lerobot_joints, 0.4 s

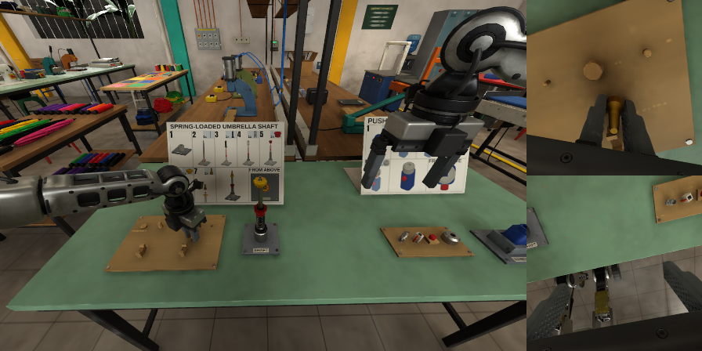R joints 115 60 -95 110 -72 101 -129, 393 -261 289, 0 0 -100, 0 -100 0, 110. L joints 82 41 -103 91 -97 72 21, 470 207 25, 0 1 -100, -50 -87 -1, 19. Torso joints 392. Base. Camera 127 -2 501, 80 -1 -59, -2 -100 0
{"right_j1.pos": 115.3, "right_j2.pos": 59.6, "right_j3.pos": -95.4, "right_j4.pos": 109.9, "right_j5.pos": -72.3, "right_j6.pos": 101.1, "right_j7.pos": -128.6, "right_grip.pos": 100, "left_j1.pos": 81.7, "left_j2.pos": 41.5, "left_j3.pos": -103.2, "left_j4.pos": 90.5, "left_j5.pos": -97.0, "left_j6.pos": 71.7, "left_j7.pos": 21.0, "left_grip.pos": 18, "t1.pos": 392.5, "forward.pos": 0.0, "left.pos": 0.0, "turn_left.pos": 0.0}

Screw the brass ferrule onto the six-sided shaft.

{"right_j1.pos": 115.3, "right_j2.pos": 59.6, "right_j3.pos": -95.4, "right_j4.pos": 109.9, "right_j5.pos": -72.3, "right_j6.pos": 101.0, "right_j7.pos": -128.6, "right_grip.pos": 100, "left_j1.pos": 87.2, "left_j2.pos": 40.2, "left_j3.pos": -99.8, "left_j4.pos": 94.0, "left_j5.pos": -93.3, "left_j6.pos": 78.7, "left_j7.pos": 30.9, "left_grip.pos": 0, "t1.pos": 392.5, "forward.pos": 0.0, "left.pos": 0.0, "turn_left.pos": 0.0}
